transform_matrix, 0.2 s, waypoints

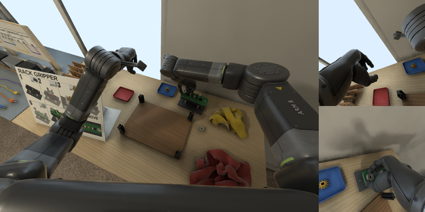R 535 -121 97, 0 0 -100, 30 -95 0, 20, tips 15 27 124, 24 62 125, 6 62 125, -10 40 66, -21 39 59. L 522 131 257, 35 -7 -93, -93 11 -36, 13, tips 15 -27 124, 15 -66 125, 6 -44 74, -10 -40 66, -21 -39 60. Base. Head 2 55. Camera 71 3 622, 56 2 -83, 4 -100 0
right matrix: 0.953 0.303 -0.001 0.535 0.303 -0.953 0.001 -0.121 -0.001 -0.001 -1.000 0.097; gripper: 0.020; thumb: 0.015 0.027 0.124; index: 0.024 0.062 0.125; middle: 0.006 0.062 0.125; ring: -0.010 0.040 0.066; little: -0.021 0.039 0.059
left matrix: -0.126 -0.927 0.353 0.522 -0.992 0.110 -0.067 0.131 0.023 -0.358 -0.933 0.257; gripper: 0.013; thumb: 0.015 -0.027 0.124; index: 0.015 -0.066 0.125; middle: 0.006 -0.044 0.074; ring: -0.010 -0.040 0.066; little: -0.021 -0.039 0.060
base: 0.000 0.000 0.000
head: 0.036 0.961

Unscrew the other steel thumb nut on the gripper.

right matrix: 0.882 0.472 -0.003 0.535 0.472 -0.882 0.000 -0.121 -0.002 -0.001 -1.000 0.098; gripper: 0.005; thumb: 0.016 0.037 0.122; index: 0.023 0.060 0.125; middle: 0.006 0.057 0.124; ring: -0.010 0.040 0.063; little: -0.020 0.039 0.056
left matrix: -0.127 -0.927 0.354 0.522 -0.992 0.110 -0.066 0.131 0.022 -0.360 -0.933 0.257; index: 0.015 -0.067 0.125; middle: 0.006 -0.044 0.073
head: 0.033 0.955
